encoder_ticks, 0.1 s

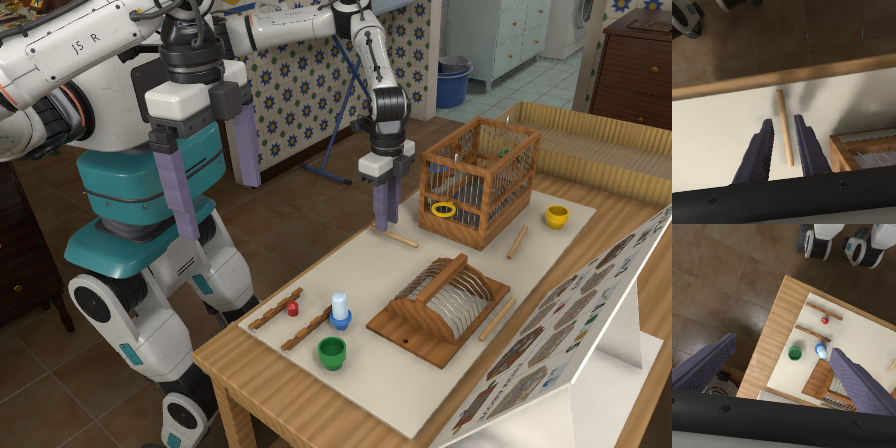R joints 121 51 -93 99 114 -108 52, 420 -260 320, 0 0 -100, 0 100 0, 128. L joints 99 32 -115 93 98 -70 42, 487 163 46, -1 0 -100, 26 96 0, 28. Torso joints 344. Base. Camera 825 -725 670, -38 74 -55, 90 43 -5
3430,2630,995,3178,3342,819,2635,128,3178,2414,741,3103,3160,1250,2527,28,344,0,0,2048

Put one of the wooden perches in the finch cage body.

3430,2630,995,3179,3342,819,2635,128,3154,2408,735,3092,3141,1270,2530,28,344,0,0,2048
